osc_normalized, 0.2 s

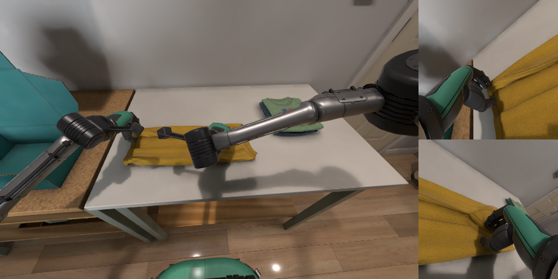R 491 -51 30, 19 -9 -98, 89 -40 22, 30, tips 15 24 124, 21 69 126, 4 69 125, -12 70 121, -27 72 109. L 564 228 26, 24 0 -97, -97 1 -24, 30, tips 15 -24 124, 21 -69 125, 4 -70 125, -12 -70 121, -28 -72 109. Base. Camera 175 -6 422, 66 -5 -75, -6 -100 1

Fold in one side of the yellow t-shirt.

[-0.008, 0.010, 0.001, 0.029, 0.067, 0.004, 0.36, 0.000, 0.000, 0.000, 0.000, 0.000, 0.000, 0.000, 0.000, 0.000, 0.000, 0.000, 0.000, 0.000, 0.000, 0.000, -0.011, -0.002, 0.001, 0.001, 0.079, 0.000, 0.37, 0.000, 0.000, 0.000, 0.000, 0.000, 0.000, 0.000, 0.000, 0.000, 0.000, 0.000, 0.000, 0.000, 0.000, 0.000, 0.000, 0.000, 0.000]
